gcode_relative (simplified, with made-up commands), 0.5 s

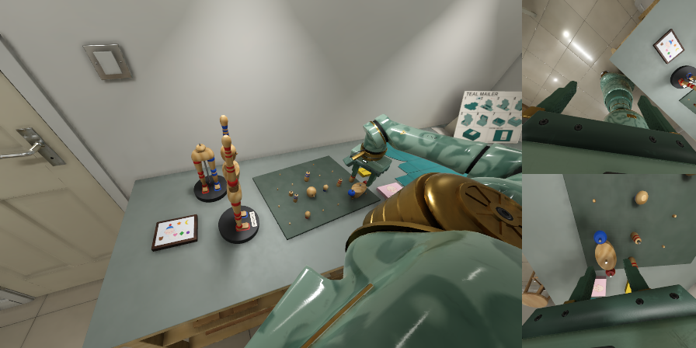R 198 -656 101, -5 -21 -98, 97 -22 0, 51. L 417 200 380, 0 0 -100, 0 -100 0, 110. Base. Head -46 42. Camera 135 -60 551, 52 -53 -67, -72 -70 0

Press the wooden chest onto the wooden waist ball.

T1 G91 G1 X-2.9 Y-2.7 Z-3.6
